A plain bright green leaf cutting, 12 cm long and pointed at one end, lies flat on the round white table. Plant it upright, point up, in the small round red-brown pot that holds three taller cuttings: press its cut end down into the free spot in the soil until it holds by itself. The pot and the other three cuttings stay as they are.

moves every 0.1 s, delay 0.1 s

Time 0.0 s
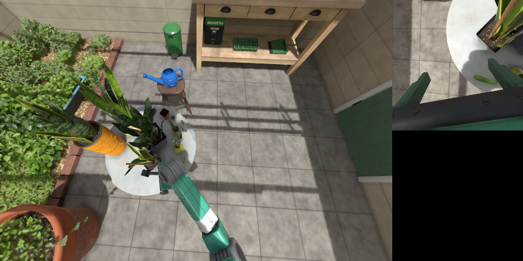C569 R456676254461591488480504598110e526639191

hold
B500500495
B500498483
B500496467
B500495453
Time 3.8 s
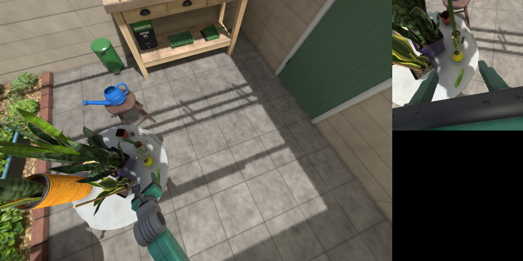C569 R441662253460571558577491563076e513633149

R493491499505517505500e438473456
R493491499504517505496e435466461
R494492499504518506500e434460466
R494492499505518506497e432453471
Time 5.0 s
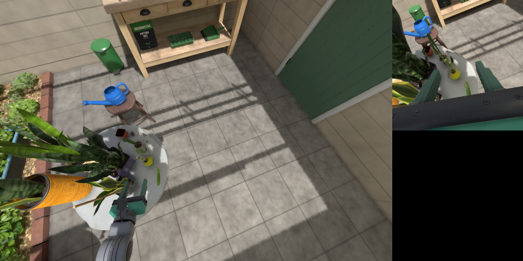C569 R435654252489557581599500514066e456598122

hold
R500502500
R500506500e500506500
R500510500e500511500
R500514500e500515500
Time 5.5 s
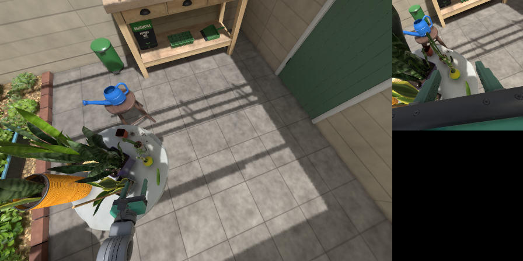C569 R436654252489557581599500514066e456598122

R500518500e500518500
R500522500e500521500
R500524500e500522501
R500525500e500522501
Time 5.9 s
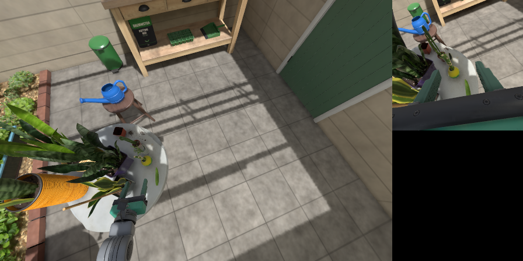C569 R436654252489557581599500514066e456598122

R500523500e500522500
R500522500e500522500
R500521500e500522500
R500521500e500522500
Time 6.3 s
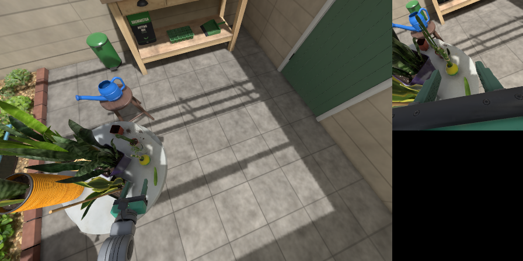C569 R435655252489557581599500514066e456598122

R500522500e500522500
R500522500e500521500
R500521500e500521500
R500522500e500522500
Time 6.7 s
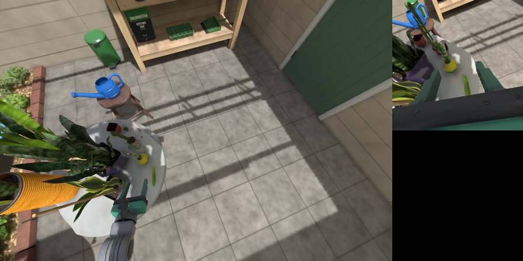C569 R435656252489557581599500514066e456598122

R500521500e500522500
R501522500e500522500
R500522500e500522500
R500522500e500522500
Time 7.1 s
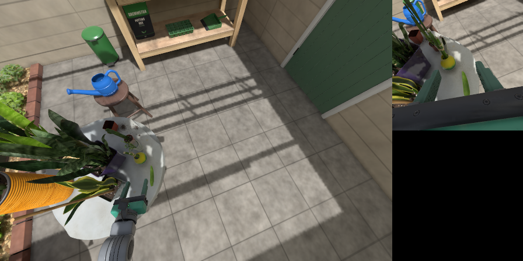C569 R436656252489557581599500514066e456598122

R500522500e500522500
R500521500e500521500
R500521500e500521500
R500520500e500521500
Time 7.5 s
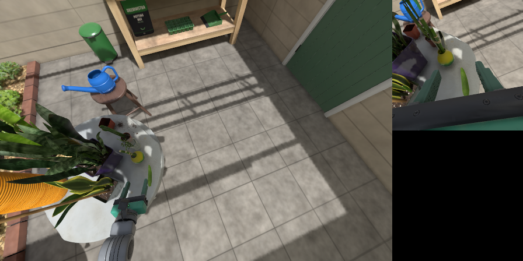C569 R436656252489557581599500514066e456599122

R500520500e500521500
R500521500e500521500
R500521500e500521500
R500522500e500521500
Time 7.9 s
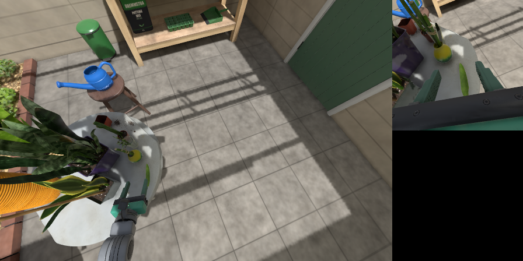C569 R436655252489557581599500514066e456598122

R500521500e500521500
R500521500e500521500
R500521500e500521500
R500521500e500521500
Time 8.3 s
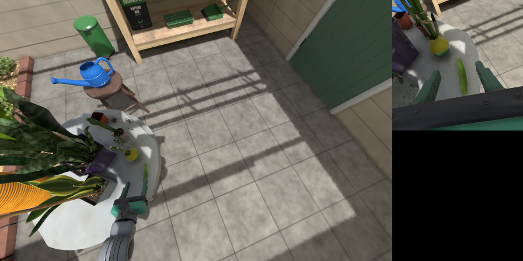C569 R436656252489557581599500514066e456598122

R500520500e500521500
R500517500e500520499
R500514500e499518499
R500510500e499513499
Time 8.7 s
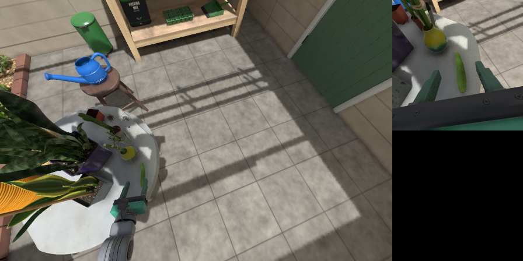C569 R436654252489557581599500514066e456598122

R500506500
hold
hold
R500510501500499500491e500504503
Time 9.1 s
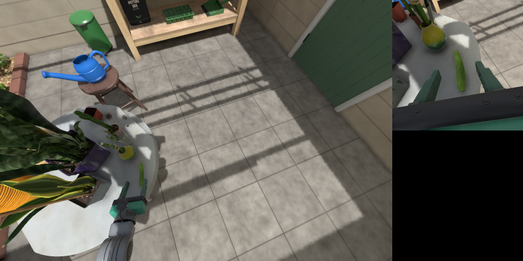C569 R436654252489557581599500514066e456598122

R501519502499498500484e500508506
R501527504499498500500e498511509
R501530505e496511511
R500521504e497508508
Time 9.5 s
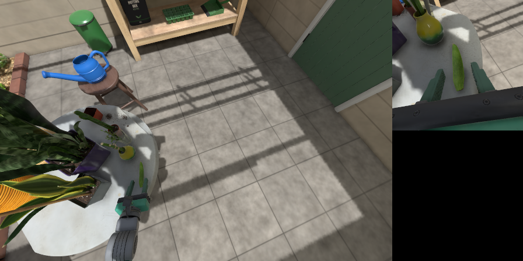C569 R436662254487558581599500516050e455601124

Re499503503
hold
hold
hold
R500501500e499500500
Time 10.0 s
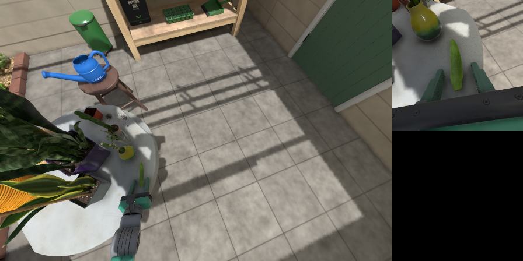C569 R436666254487558581599500516050e455603126

R500503500e498500501
R500504500e496499501
R500503500e496498501
R500503500e497498501
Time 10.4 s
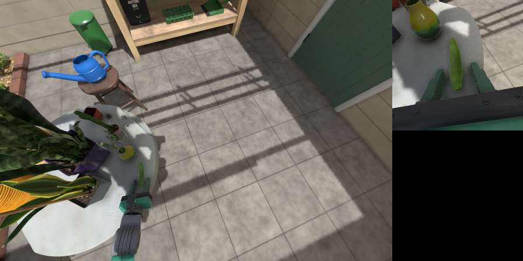C569 R436666254487558581599500516050e454602126

R500503500e499500501
R500500500e501501500
Re502502499
hold
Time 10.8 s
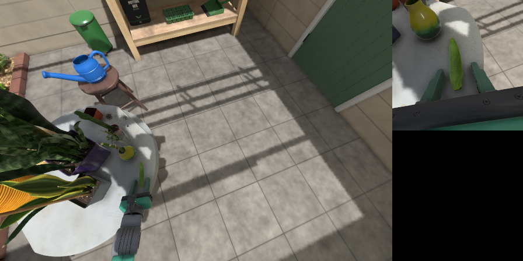C569 R436667254487558581599500516050e453602126

hold
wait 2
R500499500500499500497
R500498499501499500500
R501498499501499500460
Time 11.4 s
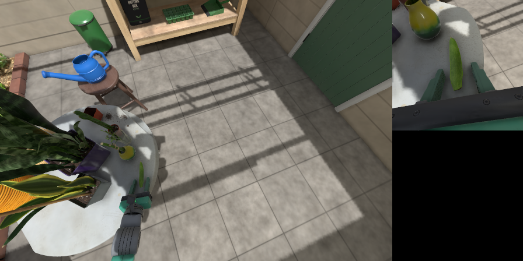C569 R436666254486558581599500517047e454603126

R500499500500500501460
R500500501500500500474
hold
hold
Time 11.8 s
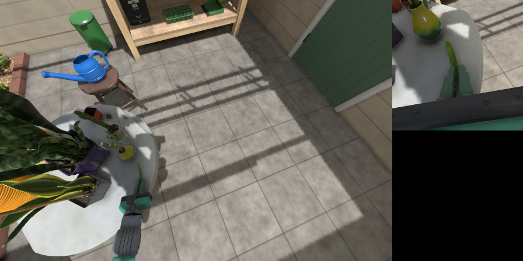C569 R436665254485557581598500517006e455603126

hold
hold
R500502500500497497500
R500498500502494494500
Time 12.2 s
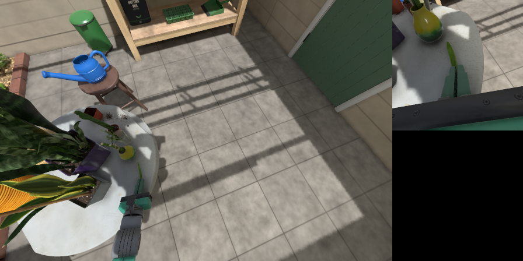C569 R436664254485556582598501517002e456603125

R500494500504491491500
R500492500506489490500
R500494500507487490500
R500497500507487490500
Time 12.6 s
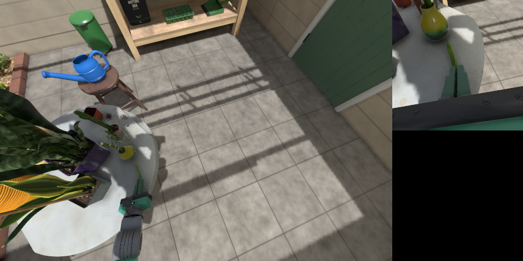C569 R436662254482553583595488529002e462606124

R500498499507488490500
R499498499506488491500
R500499498506488491500
R501499499507487490500
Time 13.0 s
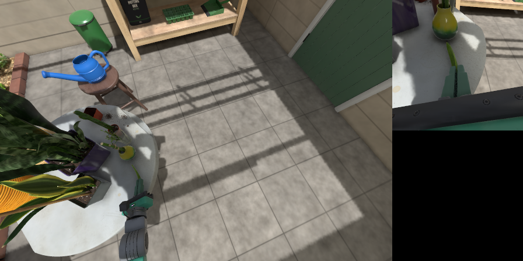C569 R436661254474549583585472544002e476613124

R500499499507487490500
R500498499507487490500
R500498499506488490500
R500499498506488490500
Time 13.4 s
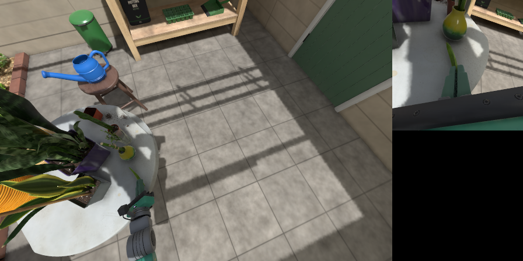C569 R436661253465545582571455555002e491619127

R499501498507488490500
R499504499507488490500
R499506500506489492500
R499507500504491493500
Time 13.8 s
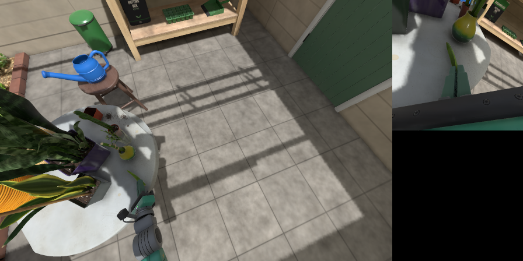C569 R435661253457543580553440560002e504624132

R499506499503494495500
R499505499502496496513
hold
hold
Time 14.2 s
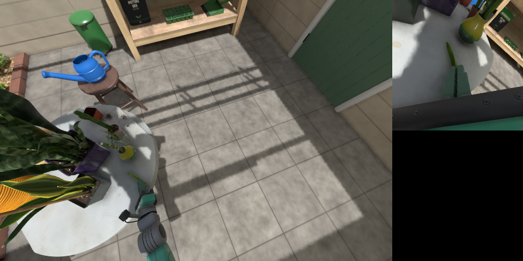C569 R435663252453542577542433562006e510626136

hold
hold
R499497498
R498494496
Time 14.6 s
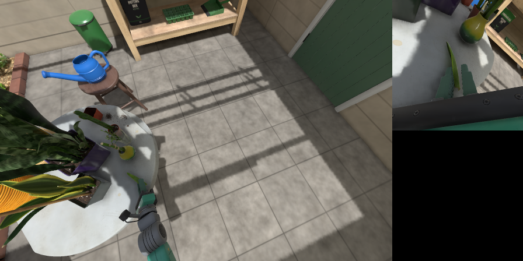C569 R435664252453543577541433562015e511626136

R496492493e501496496
R495490492500500500503e500496495
R495489492
R495491493500500500504
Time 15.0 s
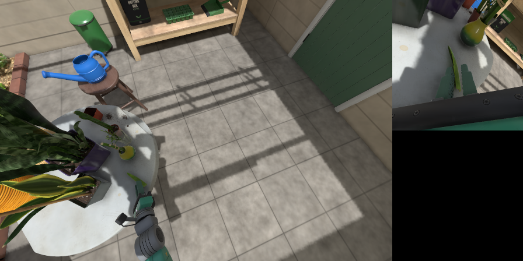C569 R434661250453543577541433562015e510625134

R496495497497502499500
R497500502492503498504
R497502505488505497500
R497503506486506496505
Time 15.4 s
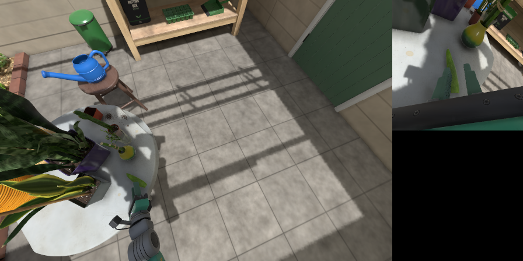C569 R432658249455547576541436565025e507624133

R497503506484506495500
R497503505484506495504
R497503506484507495500
R497503505484507495505e477515527
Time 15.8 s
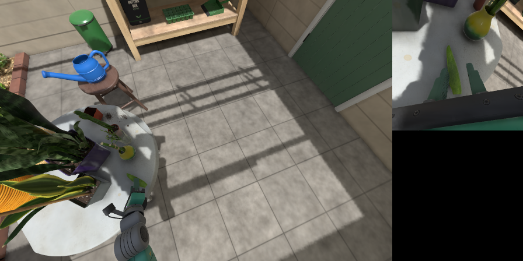C569 R431659251465565567544448573034e496628137

R497503505484506495500
R498503505484506495504
R497503505484506495500
R496502505484507495505
